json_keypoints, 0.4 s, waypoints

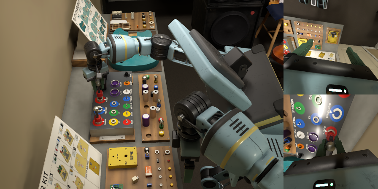R 683 -276 137, 0 0 -100, 82 57 -1, 28. L 316 296 360, 0 0 -100, 0 100 0, 110. Base. Camera 404 811 1081, 5 -74 -67, -100 -5 -2
{"right": {"points": [683.4, -275.7, 256.8, 663.3, -289.7, 136.9, 702.4, -262.7, 136.7]}, "left": {"points": [315.6, 295.6, 480.3, 315.5, 360.6, 360.3, 315.6, 230.6, 360.2]}, "base": [0.0, 0.0, 0.000]}

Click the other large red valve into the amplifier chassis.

{"right": {"points": [684.3, -276.1, 246.7, 668.4, -287.3, 126.8, 699.3, -265.9, 126.6]}, "left": {"points": [315.3, 295.6, 480.3, 315.3, 360.6, 360.3, 315.3, 230.6, 360.3]}, "base": [0.0, -0.1, 0.000]}
